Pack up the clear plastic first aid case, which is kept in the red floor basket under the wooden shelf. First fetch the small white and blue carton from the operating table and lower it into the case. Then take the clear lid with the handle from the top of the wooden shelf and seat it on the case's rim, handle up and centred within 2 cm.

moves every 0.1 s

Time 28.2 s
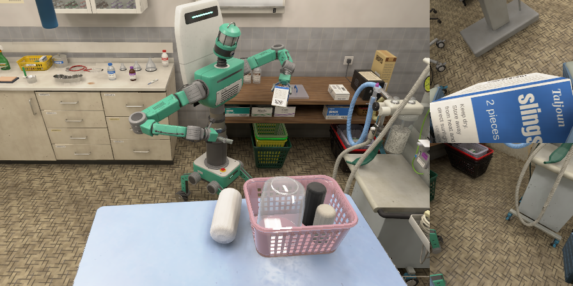C532 R517740646585534541543500410116e392723655 L611720750471553420406500534107e622690878

L527518485494488504500
L534523484493486505500
L538529486492484505500
L539533491492482505500
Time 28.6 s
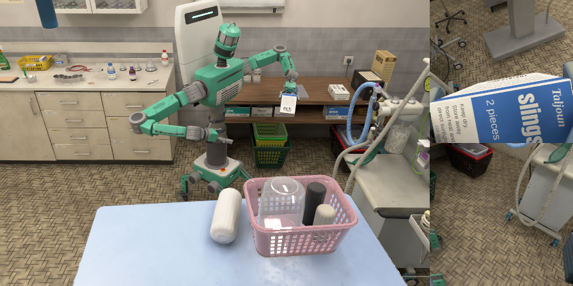C532 R517740646585534541543500410116e392723655 L625730743485543411401496515107e625692875

L539537497493482505500
L539539503494482505500
L539540510495482505500
L539540516496482504500
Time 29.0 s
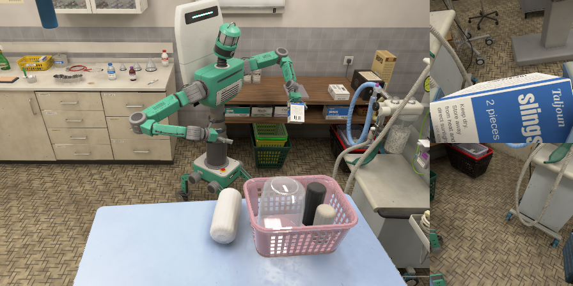C532 R517740646585534541543500410116e392723655 L641747744505535407401489490107e626696873

L539539523498482503500e498515505
L538536527499481503500e497511505
L537533531500481503500e496508505
L536530534500481502500e497505506
